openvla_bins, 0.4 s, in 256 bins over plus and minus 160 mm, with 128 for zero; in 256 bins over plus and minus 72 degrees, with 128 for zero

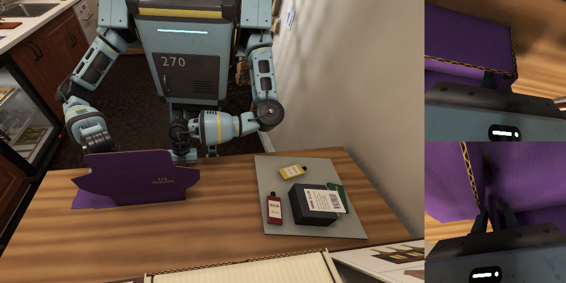R -347 182 698, 2 85 53, 99 -9 12, 32. L -111 145 752, 1 90 44, 99 -6 10, 9. Base. Camera 1495, 2 -67 -74

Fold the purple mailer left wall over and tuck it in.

126 81 97 133 134 129 1 134 126 124 128 128 128 1 128 128 128
